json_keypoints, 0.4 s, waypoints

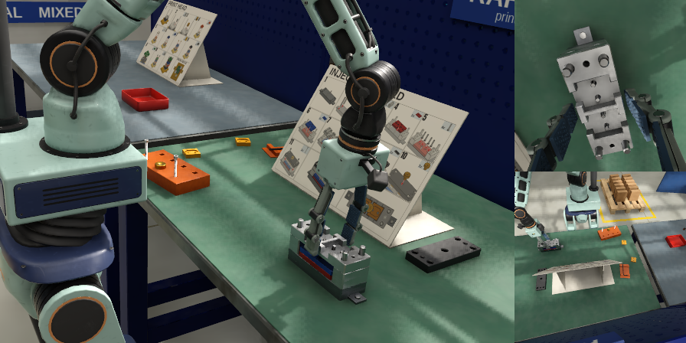R 363 -282 77, 0 15 -99, -100 -1 0, 68. Base. Camera -236 -913 548, 52 76 -39, 84 -54 8
{"arm": {"points": [363.7, -299.2, 195.6, 407.3, -281.5, 76.8, 319.6, -281.9, 76.9]}, "base": [0.0, 0.0, 0.000]}

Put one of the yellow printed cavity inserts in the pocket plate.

{"arm": {"points": [363.6, -298.4, 211.7, 407.3, -280.8, 92.9, 319.6, -281.3, 92.9]}, "base": [0.1, -0.1, 0.000]}
